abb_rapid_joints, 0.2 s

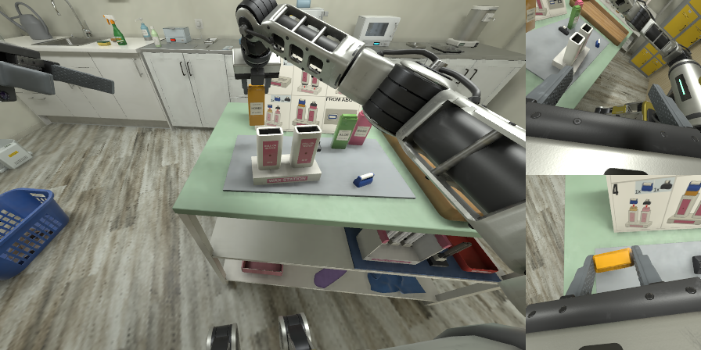R joints 91 8 -71 57 -126 82 47, 670 -55 208, 59 -2 -81, -3 -100 0, 51. L joints 52 54 -13 100 -48 90 -20, 397 204 323, -2 -94 -33, -93 -10 34, 110. Torso joints 381. Camera 120 -9 405, 69 -8 -72, -12 -99 0
T_ROB_R: MoveAbsJ [91.4,7.6,-71.1,56.6,-126.5,82.5,47.2], vmax, fine, tool0;
T_ROB_R: g_MoveTo 51.3;
T_ROB_L: MoveAbsJ [52.2,54.3,-12.8,99.9,-48.1,89.7,-19.6], vmax, fine, tool0;
T_ROB_L: g_MoveTo 110.0;
Set_torso [380.9];

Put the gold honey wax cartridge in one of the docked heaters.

T_ROB_R: MoveAbsJ [93.7,11.8,-69.6,67.2,-124.5,89.5,51.4], vmax, fine, tool0;
T_ROB_R: g_MoveTo 40.6;
